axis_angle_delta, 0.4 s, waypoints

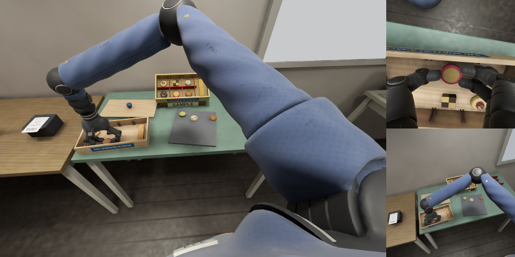R 760 158 16, 0 -1 -100, 26 97 0, 35, tips 0 -30 158, 15 28 160, -15 27 160. Base. Camera 131 -35 631, 63 -29 -72, -42 -91 0

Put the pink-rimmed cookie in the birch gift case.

position: -0.1 0.0 -0.4; rotation: 0.35 -0.93 0.12 0.1; gripper: 2.0; thumb: 0.0 0.5 -0.2; index: 0.0 -0.3 -0.1; middle: 0.0 -0.4 -0.1
base: 0.0 0.0 0.0
